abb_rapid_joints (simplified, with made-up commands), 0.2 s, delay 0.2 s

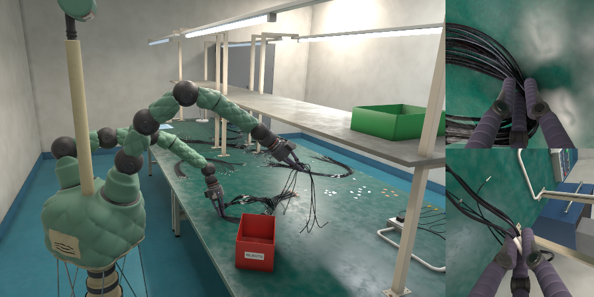R joints 55 9 16 83 -76 18 139, 372 -822 354, 26 -72 -65, 61 -40 68, 6. L joints -46 93 0 52 4 37 95, 436 -428 20, -5 -36 -93, -79 59 -18, 13. Torso joints 236. Camera -936 -1028 807, 88 39 -28, 41 -91 2
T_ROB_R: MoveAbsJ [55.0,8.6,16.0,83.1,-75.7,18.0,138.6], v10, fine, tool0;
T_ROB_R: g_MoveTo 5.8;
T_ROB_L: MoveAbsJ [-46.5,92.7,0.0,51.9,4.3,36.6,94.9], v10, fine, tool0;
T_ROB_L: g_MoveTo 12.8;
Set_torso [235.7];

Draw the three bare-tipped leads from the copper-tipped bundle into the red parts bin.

T_ROB_R: MoveAbsJ [52.3,-7.7,17.7,90.8,-75.9,24.2,145.6], v400, fine, tool0;
T_ROB_R: g_MoveTo 0.0;
T_ROB_L: MoveAbsJ [-46.4,93.6,0.1,51.3,3.9,36.9,95.3], v50, fine, tool0;
T_ROB_L: g_MoveTo 0.4;
